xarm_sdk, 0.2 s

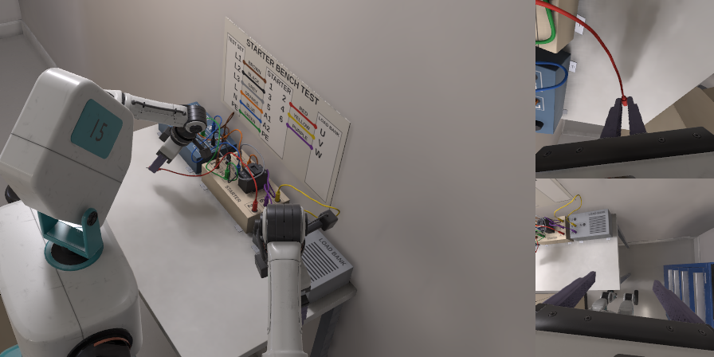R 384 -216 404, 22 17 -96, -13 -97 -20, 128. L 438 524 82, -31 39 -87, -78 -63 -1, 13. Base. Camera -58 -731 1309, 43 59 -68, 85 -51 10
right.set_servo_cartesian([384.4, -216.3, 404.3, -168.4, -11.1, -9.7])
right.set_gripper_position(850)
left.set_servo_cartesian([437.6, 524.1, 81.5, -179.5, 29.8, -50.6])
left.set_gripper_position(86)
base.move(0.0, 0.0, 0.0)

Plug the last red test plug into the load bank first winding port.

right.set_servo_cartesian([384.4, -216.4, 404.4, -168.4, -11.2, -9.7])
left.set_servo_cartesian([435.6, 523.6, 135.6, -180.0, 24.3, -50.7])
left.set_gripper_position(0)
